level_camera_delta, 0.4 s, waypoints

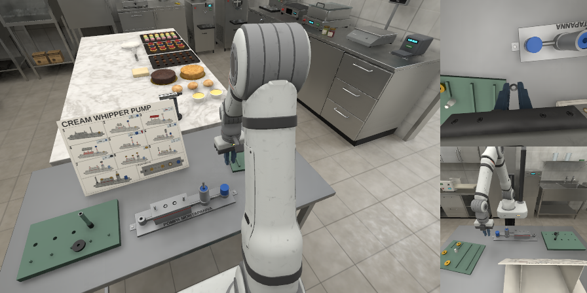R 38 604 565, 0 100 0, -93 1 -36, 15. Base. Camera 715, 0 68 73, 100 0 0

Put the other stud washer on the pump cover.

R383471410499500501495 B500500500
